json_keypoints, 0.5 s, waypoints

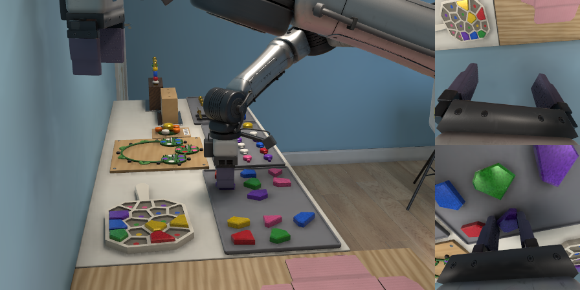R 484 -297 873, 0 0 -100, -15 99 0, 34. L 615 120 1211, 0 0 -100, 0 100 0, 94. Base. Camera 333 907 1345, 13 -94 -31, -99 -14 0
{"right": {"points": [484.3, -296.6, 993.5, 488.2, -323.5, 873.6, 480.1, -270.4, 873.4]}, "left": {"points": [614.5, 119.9, 1331.4, 614.6, 176.9, 1211.4, 614.5, 62.9, 1211.4]}, "base": [0.0, 0.0, 0.000]}

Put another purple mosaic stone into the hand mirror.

{"right": {"points": [500.2, -274.9, 1022.0, 502.9, -298.0, 902.1, 497.2, -252.5, 901.9]}, "left": {"points": [614.3, 120.0, 1331.3, 614.3, 177.0, 1211.3, 614.3, 63.0, 1211.3]}, "base": [0.0, -0.2, 0.000]}
